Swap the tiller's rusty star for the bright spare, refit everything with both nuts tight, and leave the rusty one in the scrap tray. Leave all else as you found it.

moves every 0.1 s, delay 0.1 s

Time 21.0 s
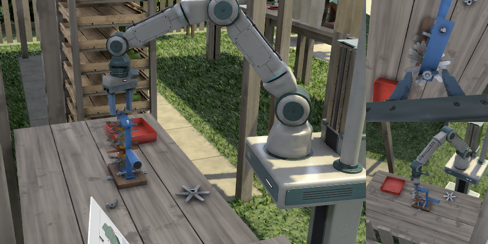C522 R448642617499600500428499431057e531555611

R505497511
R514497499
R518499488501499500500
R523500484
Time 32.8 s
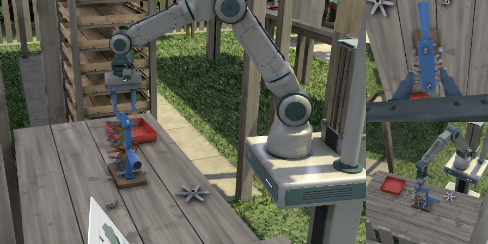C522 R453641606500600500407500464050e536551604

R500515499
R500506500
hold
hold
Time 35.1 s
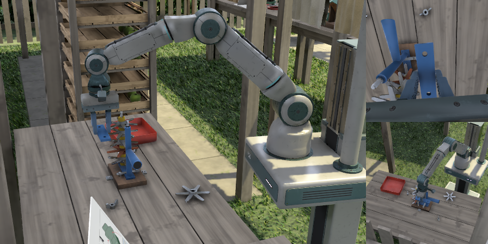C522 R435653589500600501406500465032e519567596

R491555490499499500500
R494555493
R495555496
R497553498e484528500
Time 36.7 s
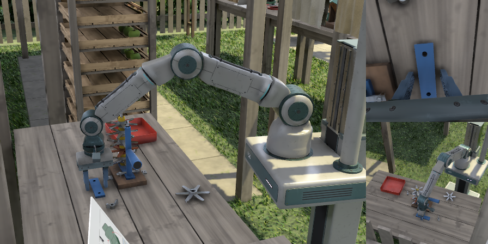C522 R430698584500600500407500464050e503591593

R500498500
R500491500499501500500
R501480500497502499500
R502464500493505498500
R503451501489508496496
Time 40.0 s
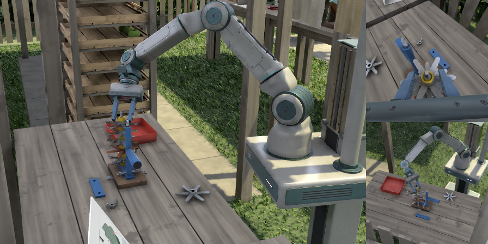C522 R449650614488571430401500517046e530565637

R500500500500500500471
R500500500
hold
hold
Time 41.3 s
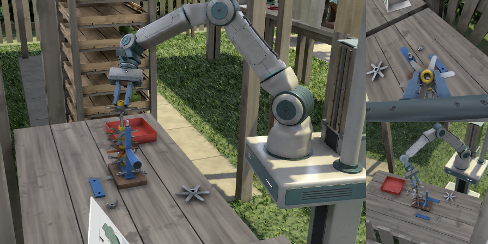C522 R449634615488571431402500518026e534560634

R480487524499503500500
R472501535499504500500
R468514541500505500500
R469529538500506500500
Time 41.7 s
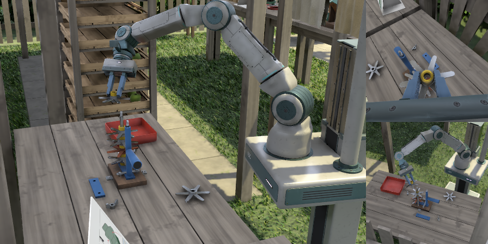C522 R440631625485571431402500522026e530564636

R473540532500506500500
R480550525500506501500
R485554519500505501500
R489557513500505500500
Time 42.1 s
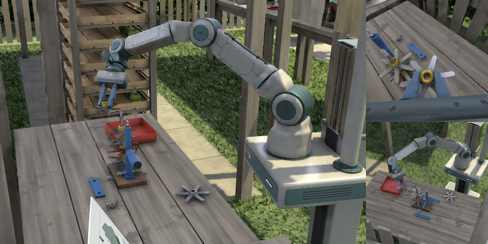C522 R431645637480571432404500528026e521579644

R491558509500505500500
R494559506500506500500
R496558505500506500500
R498556504500505500500
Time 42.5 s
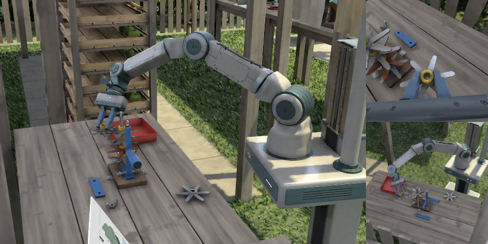C522 R427671641475571434407501536026e516592648

R498551502501504500500
R499539501501503500500
R500527500
R501516501500501501500
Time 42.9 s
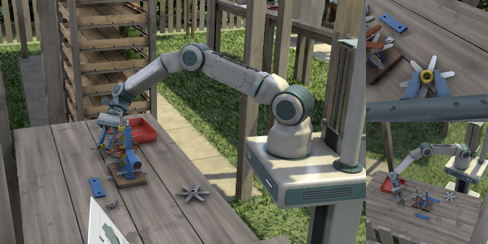C522 R426690642471571436409500541026e513603650

R501510500
R500504500
hold
hold
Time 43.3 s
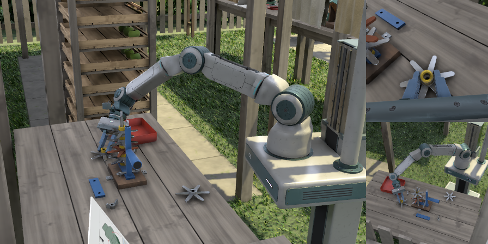C522 R426693642470570436409500542026e512605651

R500501500
R500501500500500500520
R500500500
hold
hold
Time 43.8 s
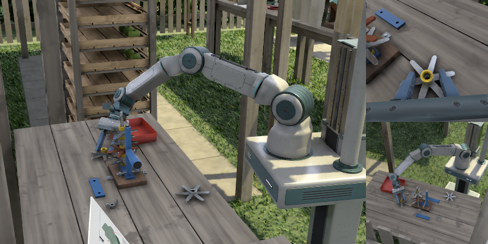C522 R426694642470570435409500542046e512606651

R500498499
R500492500
R500481500
R502465499500498500500
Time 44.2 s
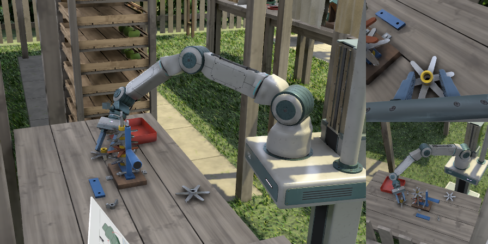C522 R426692642470570435409500542046e513605651

R505452497500495499500
R511445494500493500500e512466496
R517446490500492500500e516462495
R525449485500492500500e520457493
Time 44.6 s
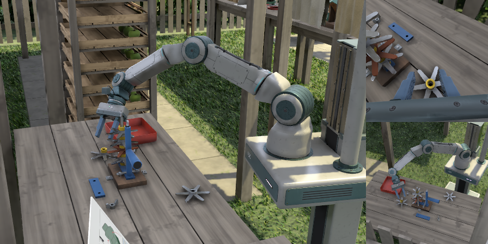C522 R428675641474571434407500537046e516594649

R531453479500491499500
R536459473500491500500
R537467469500492500500
R531482467500493500500
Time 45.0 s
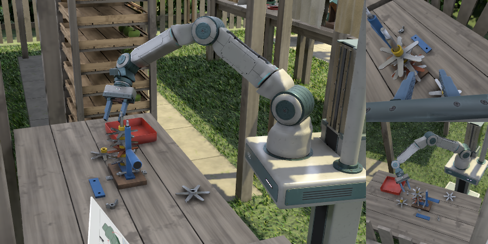C522 R440656633482571432403500526046e524576645

R523497467500494499500
R511512469499495499500
R502519472
R498518480
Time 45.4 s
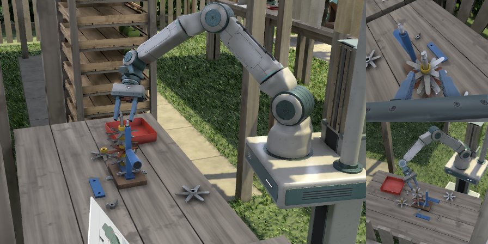C522 R449653620487571431402500518046e529567640

R498511489
R499505496
hold
hold
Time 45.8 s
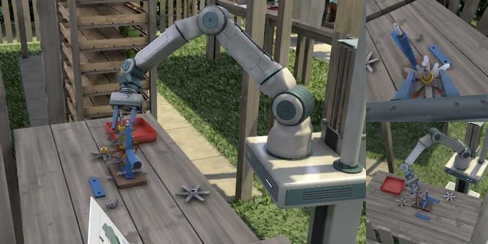C522 R449658614488571430401500517046e527568639

R500499500500500500471
hold
hold
hold
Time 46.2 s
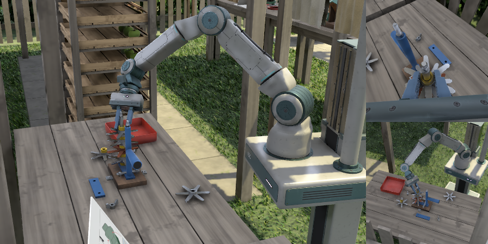C522 R448658614488571430401500517027e527569639

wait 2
R500493500
R500484500
R500470500
R501460501
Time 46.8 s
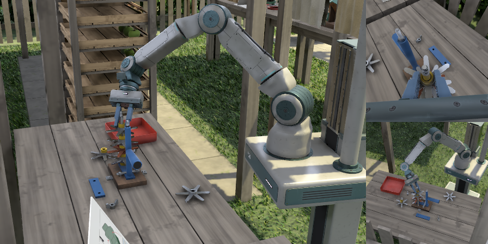C522 R448655614488571430401500517027e528567638

R500453501
R500454500
R501461500
R505469502
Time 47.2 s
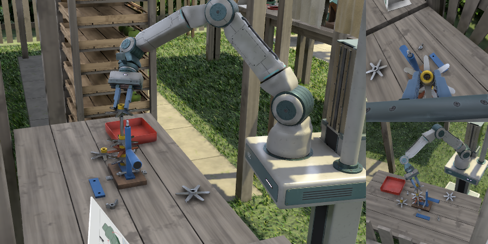C522 R449637614488571430401500517027e533561635

R516480509
R529489516
R541502521
R546515522
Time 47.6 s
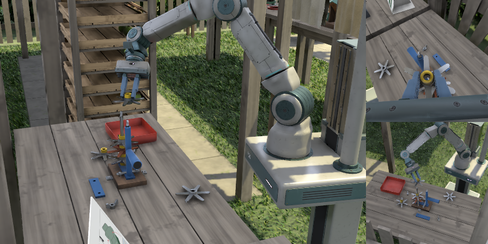C522 R456630619488571430401500517027e539555633

R542530521e518494511
R535541518e509502515
R526550514
R520554510
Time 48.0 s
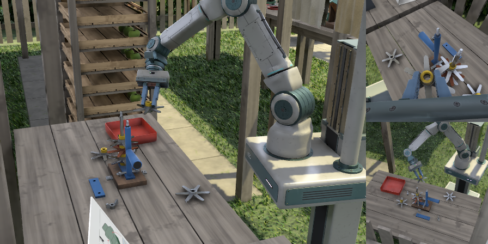C522 R472643626488570430401500517027e547552637

R515556507
R511557506
R508558504
R505558503
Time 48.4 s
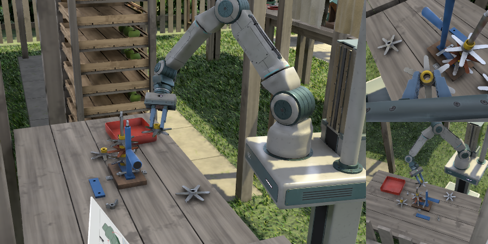C522 R478666629488570430401500517027e542560645

R503555502
R502550501
R501538500
R500526500e493518511
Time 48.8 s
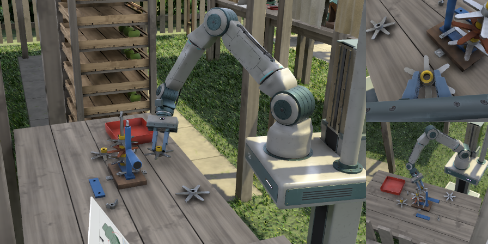C522 R479685630488570430401500517027e534572653

R500515500
R500509500
R500504501
hold
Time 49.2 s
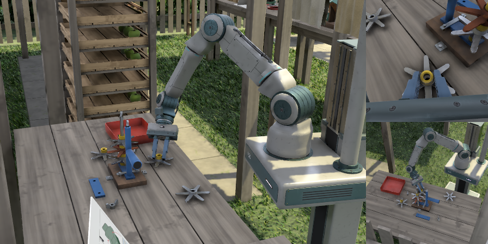C522 R479693630488570430401500517027e532578656

hold
hold
R500501500501500500519
hold
R500500500
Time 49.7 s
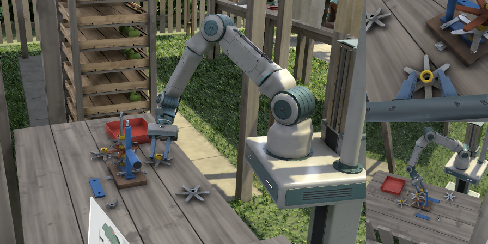C522 R479694630488571430401500517046e532578656

hold
R500498500
R500492500
R500483500
R498470500
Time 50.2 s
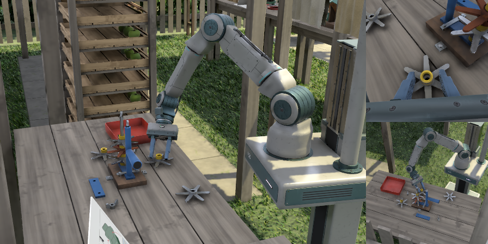C522 R479693630488571430401500517046e532577656

R494459499
R484453498
R474454497
R464459495
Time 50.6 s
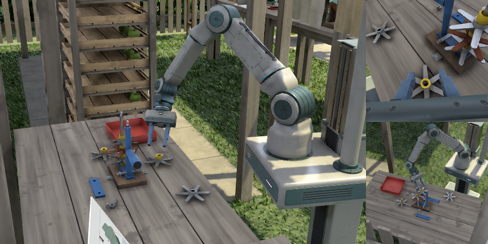C522 R478680630488571431401500517046e536568650

R460464493
R456470490
R457477487
R464490482
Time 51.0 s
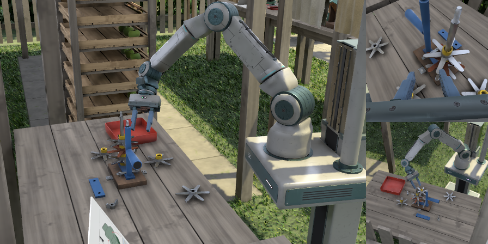C522 R461663627488571431401500517046e533567644

R474502478
R485514477
R492519478
R497517484
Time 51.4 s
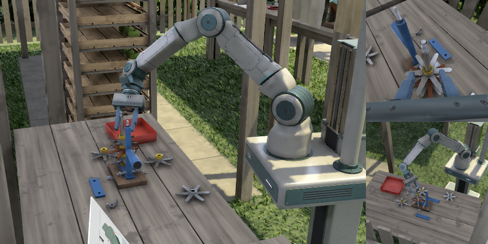C522 R449662619489571430401500516046e526571640

R499509490
R500504496
hold
hold
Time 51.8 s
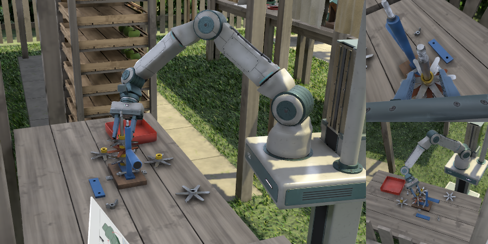C522 R449667614488571430401500517046e524572639

R500500500500500500471
hold
hold
hold
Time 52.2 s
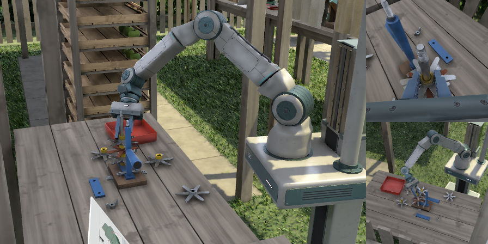C522 R448667614488571430401500517028e524572639

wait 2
R500492500
R500483500
R500470500
R500461500
R500455500e515481495
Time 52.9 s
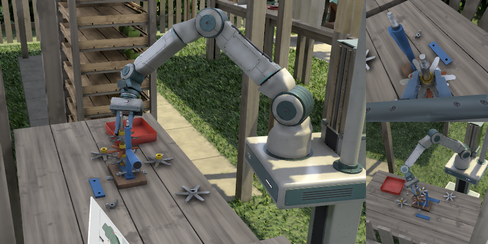C522 R448661614488571430401500517028e526569638

R500453500
R500453501
R500455500
R498462500500501500500
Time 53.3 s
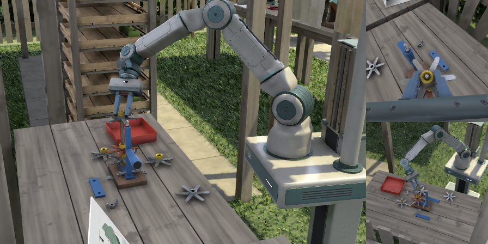C522 R448643615488571431401500517028e532562635

R494471500499502500500
R480484499499503500500
R466495498500503500500
R454510497500504500500
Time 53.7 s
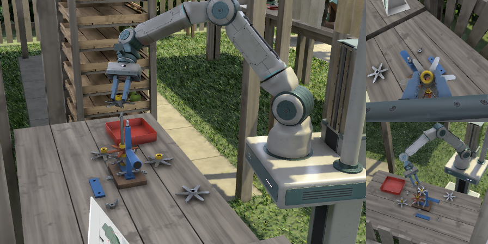C522 R445630615487571430402500519028e533560633

R450522497500505500500
R452533498500506501500
R457540498500506501500
R465546498500506501500
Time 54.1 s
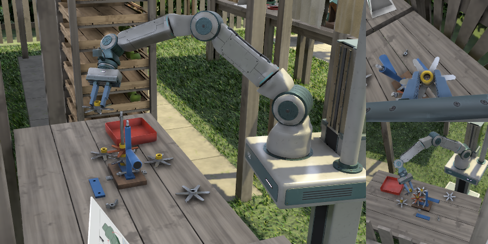C522 R427638614483571432403501525028e519574633

R470551499500506500500
R475554499500506500500
R480556500500506501500
R485557500500505501500
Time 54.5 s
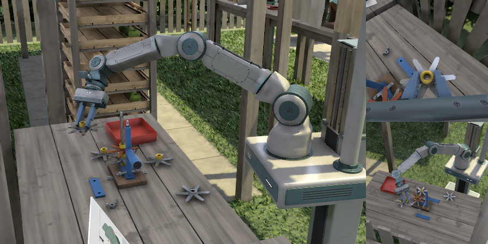C522 R414658613478571433405501532028e509591633

R490558500500505500500
R493556500500505500500
R496550500500505500500
R498538501
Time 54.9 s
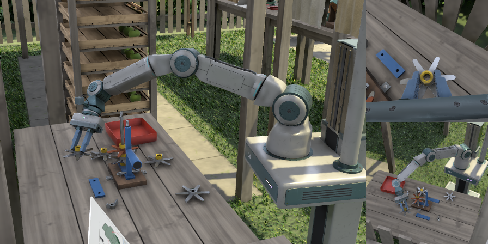C522 R409681613473571435408501539028e504605634

R500526501500502500500
R500515500
R501509500
hold
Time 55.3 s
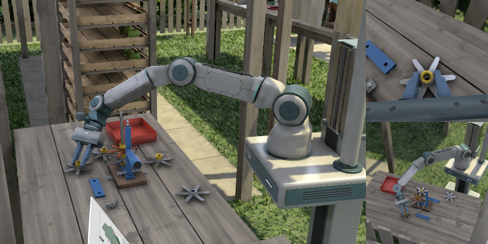C522 R408693613471571436409501542028e502612634

hold
R500501500
R500501500500500500518
R500500500
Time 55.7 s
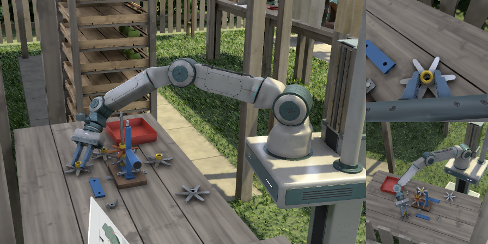C522 R408693613471571436409501542028e502612634

hold
hold
R500499500
R500492500
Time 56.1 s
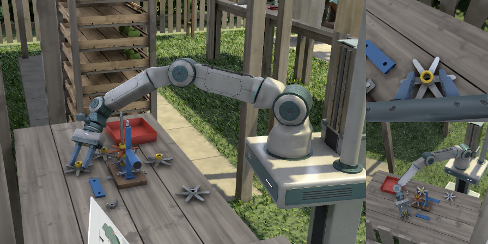C522 R408693613471571436409501542046e502612634

R501483501
R506469503500498500500
R514460506500496500500
R524455511500494500500
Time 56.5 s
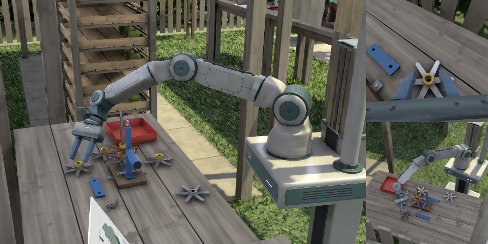C522 R410685614472571435409500540046e504608634

R533458515500493500500
R539463518500493500500
R543467519500492500500
R548473519500492500500
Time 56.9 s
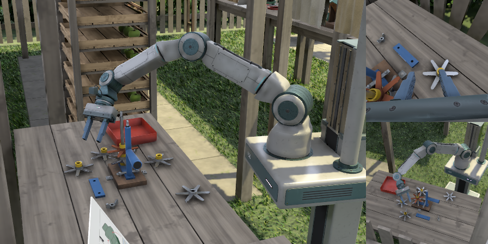C522 R423669619477571433405500532046e511590638

R550480517500493499500
R549491511500494499500e527472512
R544502504500494499500
R533516493500494500500
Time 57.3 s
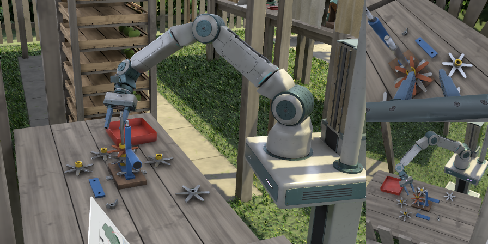C522 R442662625483571431403500524046e523576643

R519525482500494500500
R507528475
R500525476500498499500
R498518483
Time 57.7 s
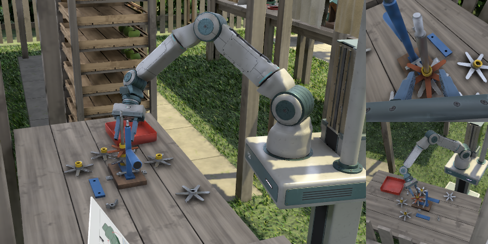C522 R449671618487571431402500518046e524575644

R498511490
hold
hold
hold
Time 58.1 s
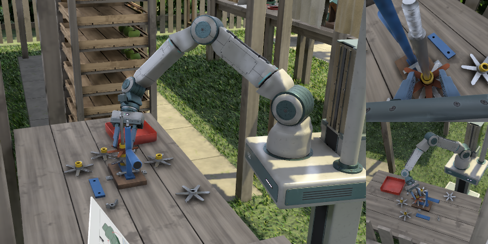C522 R448675614488571430401500517046e522577643

R500500500500500500471
hold
hold
hold
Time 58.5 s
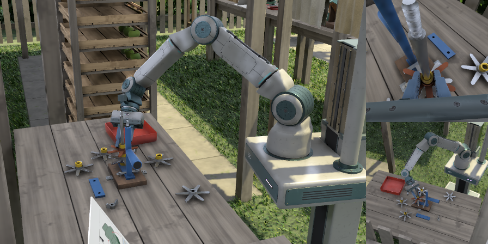C522 R448675615488571431401500517026e522577643

hold
hold
R501491499
R500482499
R500468499
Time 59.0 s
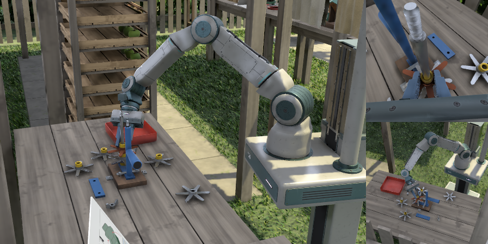C522 R448674615488571431402500517026e522577642

R500460500
R500453500
R500451500
R500450500
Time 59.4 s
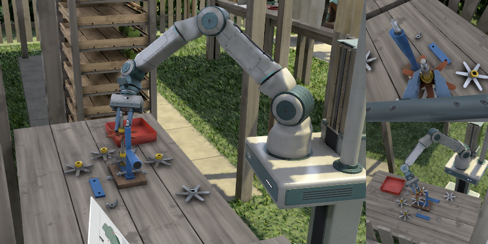C522 R448658615488571431401500517026e527569639

R500449500
R500450500
R500454502499501500500
R499466511499503500500
